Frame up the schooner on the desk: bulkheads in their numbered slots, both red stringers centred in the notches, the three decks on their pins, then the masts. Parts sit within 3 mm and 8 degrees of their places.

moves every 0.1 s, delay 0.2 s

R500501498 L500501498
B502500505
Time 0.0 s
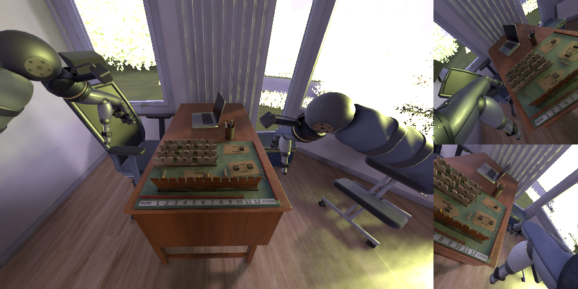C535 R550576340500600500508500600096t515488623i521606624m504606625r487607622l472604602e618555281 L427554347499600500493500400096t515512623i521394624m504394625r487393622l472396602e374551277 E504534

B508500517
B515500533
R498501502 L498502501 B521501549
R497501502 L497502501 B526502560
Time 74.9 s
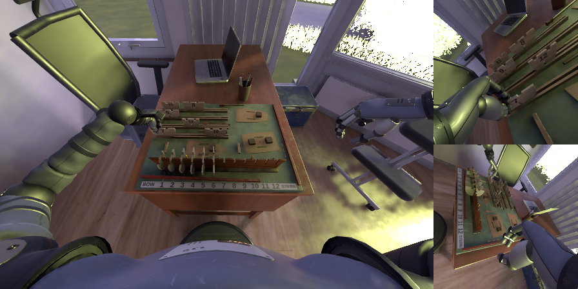C555 R592580313500600500424500565020t515529625i524564625m506564625r490540566l479539560e638546224 L434625358500600500499500400002t515464625i524447626m507446626r490459565l478461560e383594271 E500554

L500499498t502484494i499504498m499505497
L500491498i499505497r500500497l501500497
L500479499t501486495i498508497m500507497r500500497l501500498
L500463499i498509497l500500498
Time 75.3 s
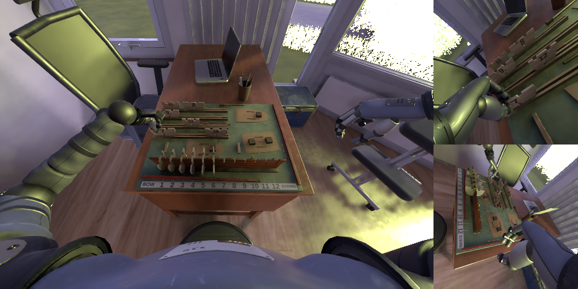C555 R592580313500600500424500565020t515529625i524564625m506564625r490540566l479539560e639546224 L434624358500600499499499400000t515462624i524446626m506446625r490459563l479461557e383593271 E500554

L501449499r500500497l500500498
L504442497500502500500
L510445494500506500500r500499497l500499498
L524461488500514500500
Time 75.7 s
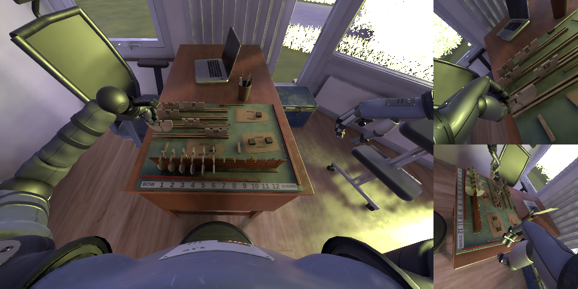C555 R592580313500600500424500565020t515529625i524564625m506564625r490540566l479539560e639546224 L434607358500600500498500400000t515462624i524447626m507446625r490460560l479461554e383587277 E500554

L537479482500523500500
L544492479500527500500r499499498l500499498e510499513
L545499478500527500500
L545501477500527499500
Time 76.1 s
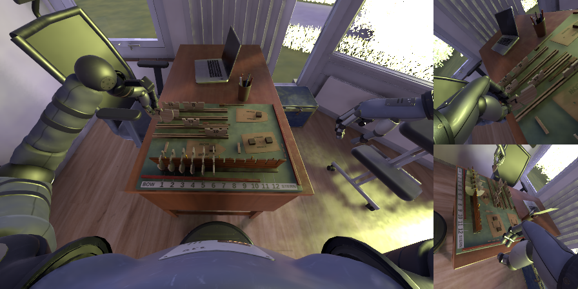C555 R592580313500600500424500565020t515529625i524564625m506564625r490540566l479539560e638546224 L448592351500600500469500405000t515462624i524447626m507446625r490458557l479459552e386584283 E500554

L545501477499527499500
L545500478500528500500
L545500478500528500500
L545501478500527499500
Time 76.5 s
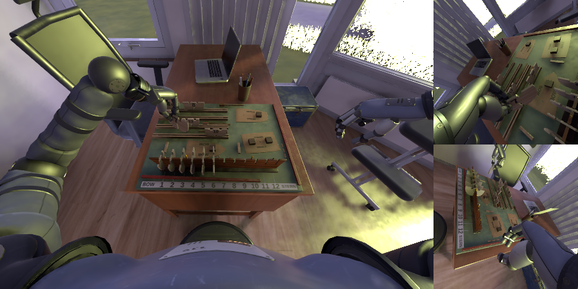C555 R592580313500600500424500565020t515529625i524564625m506564625r490540566l479539560e639546224 L465592343500600500437500422000t515462624i524447626m507446625r490458556l478459551e392586289 E500554

L545501478500527499500
L544500478500527500500
L544500477500527500500t502486496m498508497r500499500l500499500
L545500477500527500500
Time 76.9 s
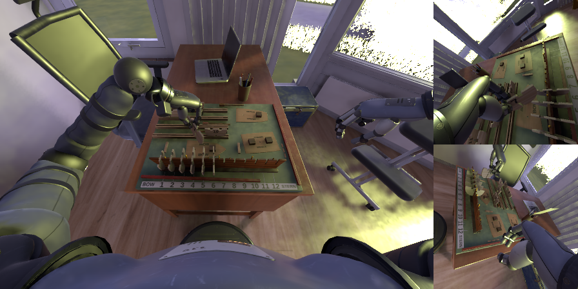C555 R592580313500600500424500565020t515529625i524564625m506564625r490540566l479539560e639546224 L485592334500600500411500454000t515462624i524447626m507446625r490458556l478459551e404587297 E500554

L543503478499526500500
L534514483499520499500
L523524488500514499500
L511524493500508500500
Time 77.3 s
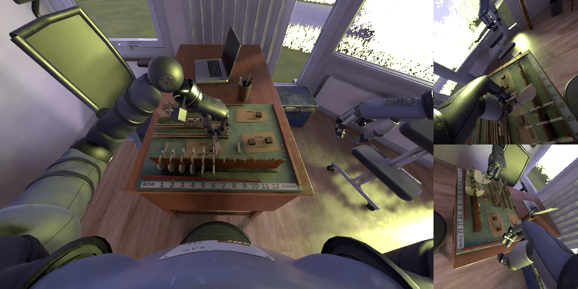C555 R592580313500600500424500565020t515529625i524564625m506564625r490540566l479539560e638546224 L503593325499600500400499492000t515462625i524447626m505447626r490457556l478458551e417588304 E500554

L503518497
L500512499
L500507499
L500504499
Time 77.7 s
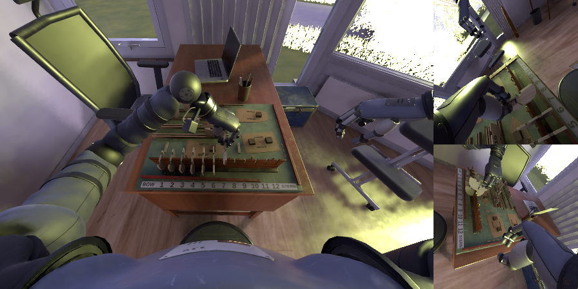C555 R592580313500600500424500565020t515529625i524564625m506564625r490540566l479539560e638546224 L508602323499600499400499502000t515462625i524447626m505447626r490457556l478458551e419592302 E500554

hold
hold
hold
hold
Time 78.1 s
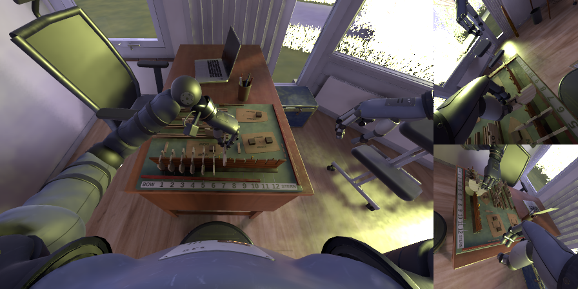C555 R592580313500600500424500565020t515529625i524564625m506564625r490540566l479539560e638546224 L508603323500600499400500502000t515462625i524447626m505447626r490457556l478458551e419593302 E500554

L500503497503500496500
L500506496505500494500
L499511497504500496500
L499515498502500498500
L500519499
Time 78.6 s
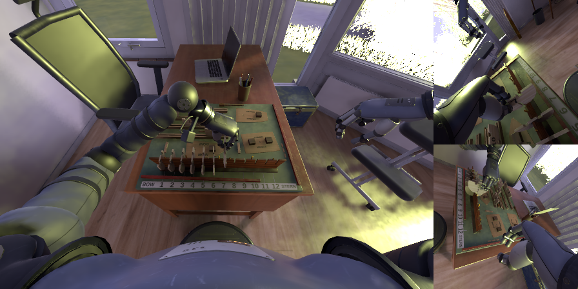C555 R592580313500600500424500565020t515529625i524564625m506564625r490540566l479539560e639546224 L508606322505600504400505502000t515462625i524447626m505447626r490457556l478458551e416596298 E500554

L501520499
L500519499
L500516499
L500516499
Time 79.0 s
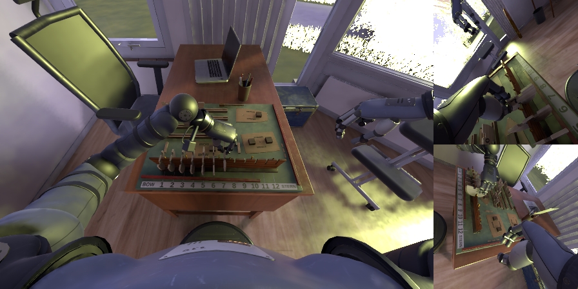C555 R592580313500600500424500565020t515529625i524564625m506564625r490540566l479539560e638546224 L508614322506600505400506502000t515462625i524447626m505447626r490457556l478458551e414600295 E500554

L500516499
L500514498
L500510498
hold
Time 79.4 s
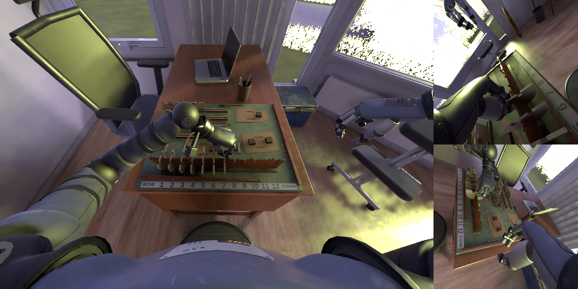C555 R592580313500600500424500565020t515529625i524564625m506564625r490540566l479539560e638546224 L508621322506600505400506502000t515462625i524447626m505447626r490457556l478458551e414602292 E500554

hold
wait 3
L500501499t501493498i498505499m500504498
L500502499t500501500i500501500m500501500
Lt500501500i500499500m500498500
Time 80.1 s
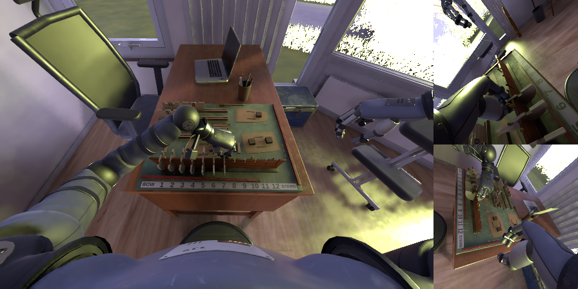C555 R592580313500600500424500565020t515529625i524564625m506564625r490540566l479539560e638546224 L508621322506600505400506502000t515462625i524447626m505447626r490457556l478458551e414603292 E500554

L500500499t500502500i501495501m500497500
L500491499t500503500i500497500m500496500
L499480501500499500500t500507499i501489499m500492500r500501502l500501501
L494472510500494500500t500505499i501487499r500503503l501502505
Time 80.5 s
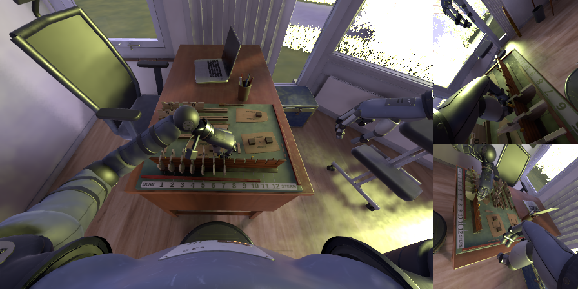C555 R592580313500600500424500565020t515529625i524564625m506564625r490540566l479539560e638546224 L508621322506600505400506502004t515465625i524446627m506445626r490457556l478458551e414602292 E500554

L487471522500487501500t500502499i500488499r500502506l500501503
L480481536499479501500t500499500i499497499r500501504l501502504
L475494546499473501500i499502499m501500499l501501503
L472500550499471501500r500500502l501501504
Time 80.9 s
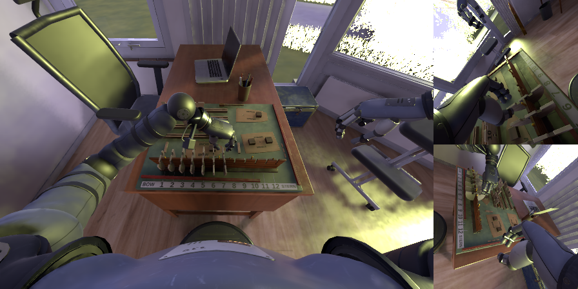C555 R592580313500600500424500565020t515529625i524564625m506564625r490540566l479539560e638546224 L504609329504600505401505488019t515470624i524434626m506438626r490460561l478459555e412596296 E500554

L472500551499471500500i500502500r500500502
L473501551499471500500r500500502
L473501550499471501500r500500502l500500501
L473501550499471501500r500500502
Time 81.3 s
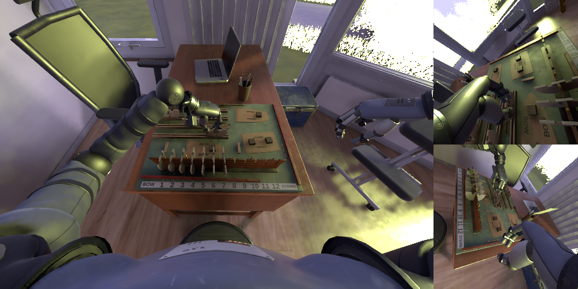C555 R592580313500600500424500565020t515529625i524564625m506564625r490540566l479539560e638546224 L492609351502600504415504448016t515469624i524437625m506438625r490460564l479461559e410594297 E500554

L472501550500471500500
L472501550500471500500r500500501
L473500551499471500500
L473500551499471500500
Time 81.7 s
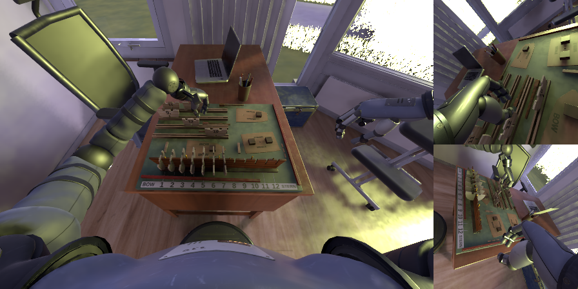C555 R592580313500600500424500565020t515529625i524564625m506564625r490540566l479539560e638546224 L480609373500600502445502416016t515469624i524438625m507438625r490460566l478461559e413591300 E500554

L474502549500471500500
L477509542500475501500
L482515533500480501500
L490518518500489500500
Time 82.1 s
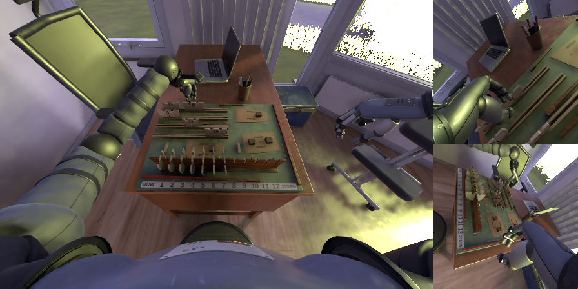C555 R592580313500600500424500565020t515529625i524564625m506564625r490540566l479539560e638546224 L467610397500600499489500401016t515469624i524438625m507438625r490460566l478461559e422585307 E500554

L497517505501496500500
L500511499
L501504498
hold
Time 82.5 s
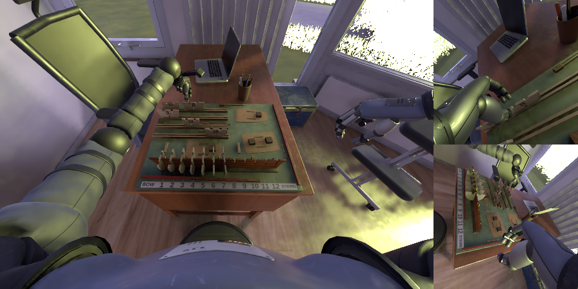C555 R592580313500600500424500565020t515529625i524564625m506564625r490540566l479539560e638546224 L464616402500600499499499400016t515469624i524438625m507438625r490460566l478461560e425585308 E500554

hold
hold
hold
L500506498
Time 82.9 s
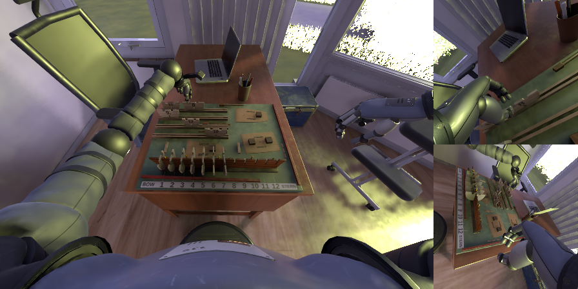C555 R592580313500600500424500565020t515529625i524564625m506564625r490540566l479539560e638546224 L464617403500600500499500400016t515469624i524438625m507438625r490460566l478461560e425585308 E500554

L501511498
L501516498
L500517499t500496500i500504500m500504500
L500514499t500495500
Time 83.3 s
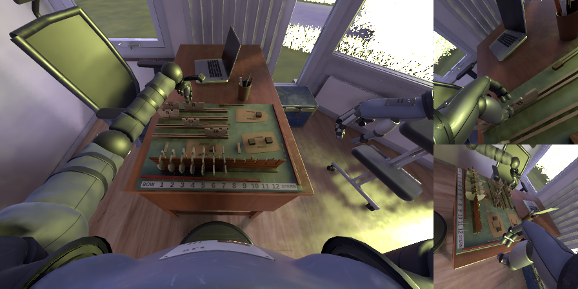C555 R592580313500600500424500565020t515529625i524564625m506564625r490540566l479539560e638546224 L464621402500600500499500400016t515469624i524438625m507438625r490460566l478461560e425587307 E500554

L500509498t500495500i500505500m500505500
L500504498t500495500i500505500m500505500
Lt500495500i500505500m500505500
Lt500495500i500505500m500505500
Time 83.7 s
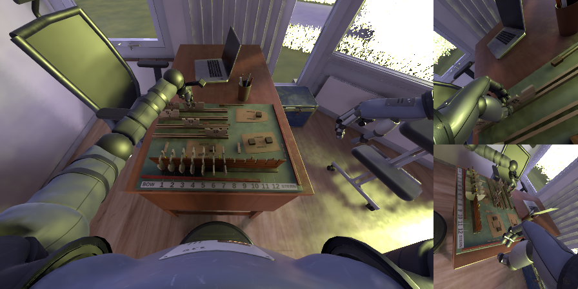C555 R592580313500600500424500565020t515529625i524564625m506564625r490540566l479539560e638546224 L464625402500600500499500400005t515464625i524443625m507444625r490460566l478461560e426589306 E500554

Lt500498500i500502500m500501500
Lt500493497i499502498m499502498r500500499l500500499
L500499498t501488495i498504498m499504497r500500497l501500497
L500491498t501486495i498505498m499506497
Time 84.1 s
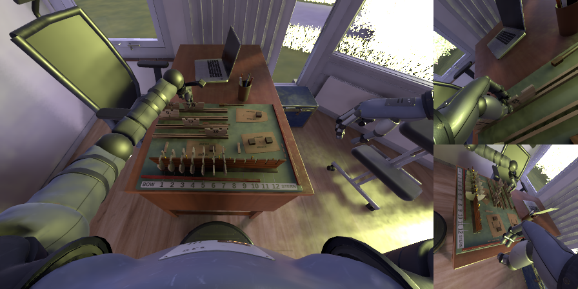C555 R592580313500600500424500565020t515529625i524564625m506564625r490540566l479539560e638546224 L464625403500600500499500400002t515462625i524446626m506445626r490460566l478461559e426588306 E500554

L500479498i499506498r500500497l501499497
L500462499r500500497l501500498
L502449496500502500500i499507497l500500498
L510450484500508500500r500500497l500500498e494480507
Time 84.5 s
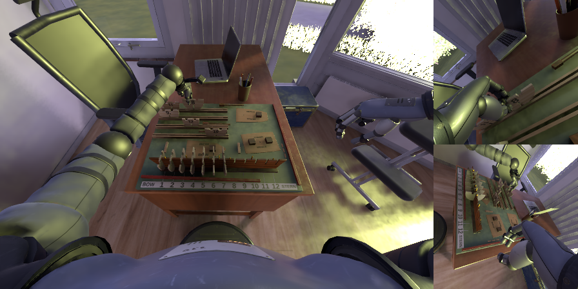C555 R592580313500600500424500565020t515529625i524564625m506564625r490540566l479539560e638546224 L464613402500600500499500400000t515461624i524445625m506445625r490460561l479460555e425585308 E500554

L518461471500515500500e491490502
L525479459499522500500r500499497l500499498
L531493452499526500500
L533501449500528500500
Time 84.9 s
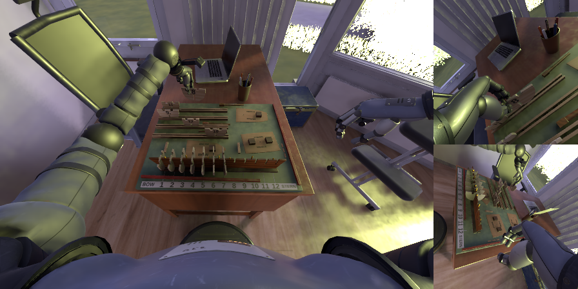C555 R592580313499600500424500565020t515529625i524564625m506564625r490540566l479539560e638546224 L471599392500600500479500402000t515461624i524446625m506445625r490460559l479460553e421582308 E500554

L533501449500529500500m500506497r500499499l500499498
L534502449499529500500
L534502449499528500500
L534502449499528500500r499499499
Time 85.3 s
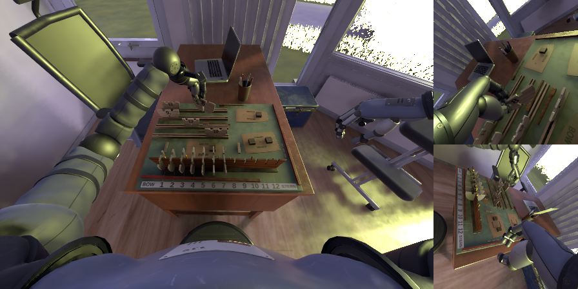C555 R592580313500600500424500565020t515529625i524564625m506564625r490540566l479539560e638546224 L485599371500600501441500419000t515461624i524446625m506445625r490459557l478459551e417588304 E500554

L534501449499528500500
L534501449499529499500
L534501449499529499500
L534501449500528500500
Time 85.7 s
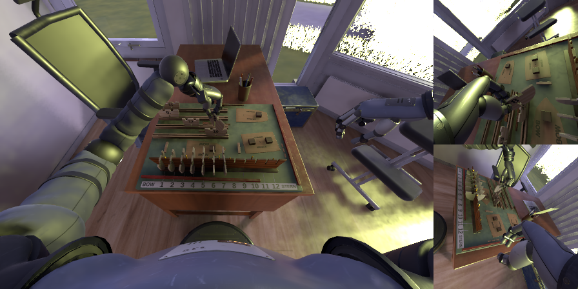C555 R592580313500600500424500565020t515529625i524564625m506564625r490540566l479539560e638546224 L501599347500600500411500455000t515461624i524446625m506446625r490458556l478458551e420591303 E500554

L533501450500527500500
L530502455499525500500
L525502462499521500500
L516506476500513500500
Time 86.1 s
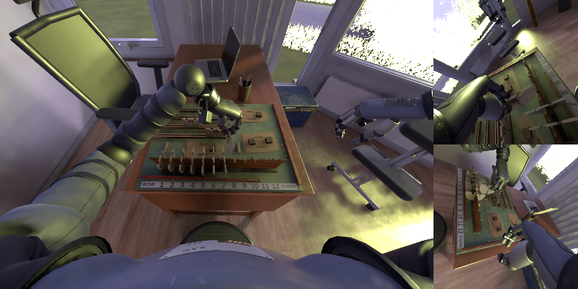C555 R592580313500600500424500565020t515529625i524564625m506564625r490540566l479539560e638546224 L513599329500600500401500488000t515461624i524446625m506446625r490458556l478458551e427593304 E500554

L507511489500506499500
L501511496
L499508498
hold
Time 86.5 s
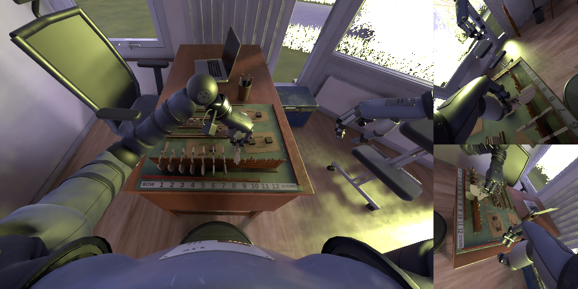C555 R592580313500600500424500565020t515529625i524564625m506564625r490540566l479539560e638546224 L518602323500600500400500501000t515461624i524446625m506446625r490458556l478458551e430595303 E500554

hold
hold
hold
hold
L500504499499500499500
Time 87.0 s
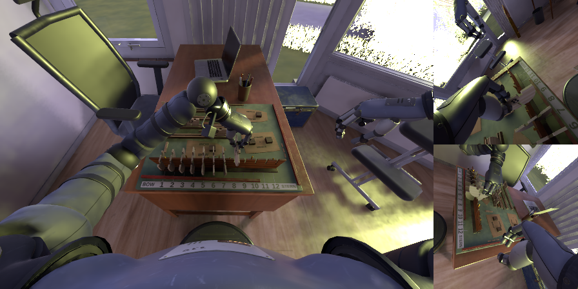C555 R592580313500600500424500565020t515529625i524564625m506564625r490540566l479539560e638546224 L518603322500600500400500501000t515461624i524446625m506446625r490458556l478458551e429596303 E500554

L499507499497500497500
L499512499
L499516499
L500519498
L500519498
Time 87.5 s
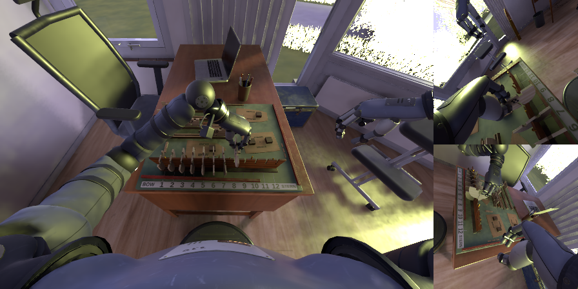C555 R592580313500600500424500565020t515529625i524564625m506564625r490540566l479539560e638546224 L518607322503600497400503501000t515461624i524446625m506446625r490458556l478458551e428599300 E500554

L500518499
L500517499
L500516499
L500516499
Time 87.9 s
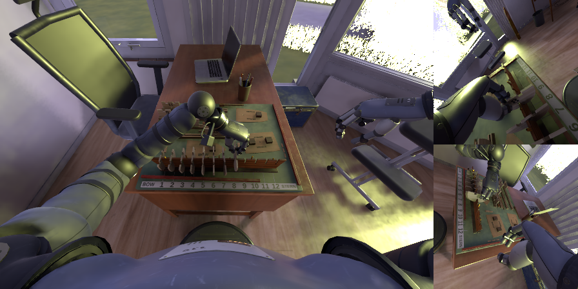C555 R592580313500600500424500565020t515529625i524564625m506564625r490540566l479539560e638546224 L518615322503600497400503501000t515461624i524446625m506446625r490458556l478458551e427602297 E500554

L500514498
L500510498
L500505499
hold
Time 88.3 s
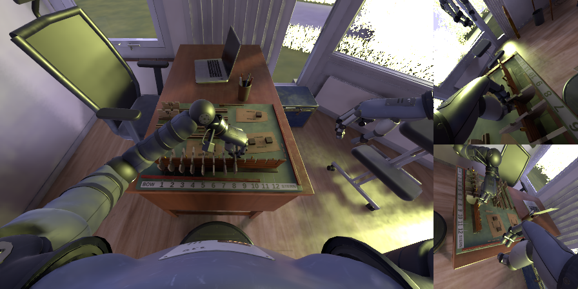C555 R592580313500600500424500565020t515529625i524564625m506564625r490540566l479539560e638546224 L518621322503600497400503501000t515461624i524446625m506446625r490458556l478458551e426604295 E500554

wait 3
L500501499t501494498i499503499m500503498
L500502499t499500500i500501500m500501500
Lt500502500i500498500m500498500
L500499499t500502500i500497500m500497500
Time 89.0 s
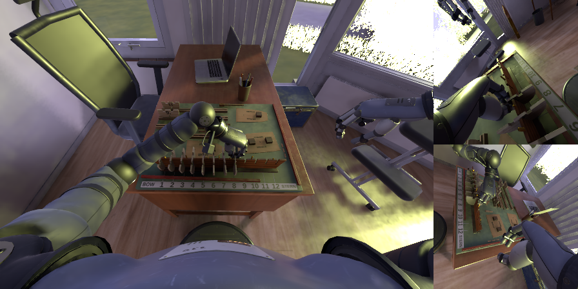C555 R592580313500600500424500565020t515529625i524564625m506564625r490540566l479539560e638546224 L518621322503600497400503501001t515462624i524446625m506445625r490458556l478458551e426605295 E500554

L500491499t500503500i500496500m500496500
L498481500t500505500i500494500m500494500r500501502l500501501
L491473506500496500500r501503503l501503503
L481470514500490500500r500501506l501502505
